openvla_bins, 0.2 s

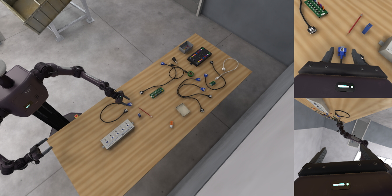R -754 348 1313, 70 -59 39, -67 -37 65, 110. L -183 38 1631, 70 42 57, -14 87 -47, 58. Base. Camera 1505, -2 -48 -88

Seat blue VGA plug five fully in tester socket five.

128 128 128 128 128 128 255 122 130 134 128 129 130 70 128 128 128
